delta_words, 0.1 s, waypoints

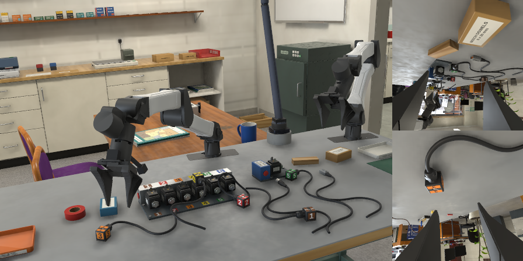R -224 463 936, -14 78 -61, 98 2 -20, 53. L 475 438 1412, -50 70 -51, 64 -10 -76, 75. Camera 551, -2 29 96, 100 6 0

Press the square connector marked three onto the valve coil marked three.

R left 18 down 7 near 2 tipnear 2 cw 2 L right 0
